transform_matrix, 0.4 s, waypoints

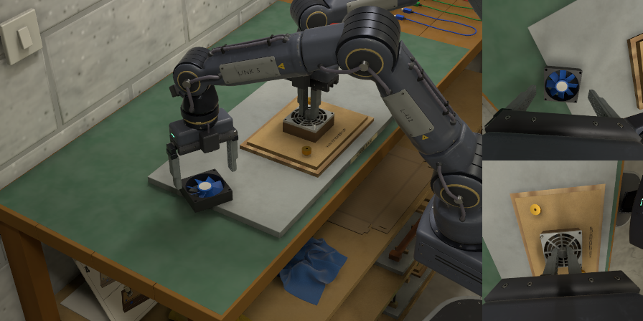R 439 194 80, 0 0 -100, -99 -16 0, 16. L 453 485 74, 0 0 -100, -33 -94 0, 104. Base. Camera -466 1275 986, 58 -56 -59, -71 -70 -4
right matrix: 0.164 -0.986 -0.001 0.439 -0.986 -0.164 0.003 0.194 -0.003 0.000 -1.000 0.080; gripper: 0.016
left matrix: 0.943 -0.333 -0.002 0.453 -0.333 -0.943 0.001 0.485 -0.002 0.000 -1.000 0.074; gripper: 0.104
base: 0.000 0.000 0.000

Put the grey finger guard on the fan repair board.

right matrix: 0.160 -0.987 -0.003 0.442 -0.987 -0.160 0.004 0.188 -0.004 0.003 -1.000 0.110; gripper: 0.000
base: -0.001 0.000 0.000
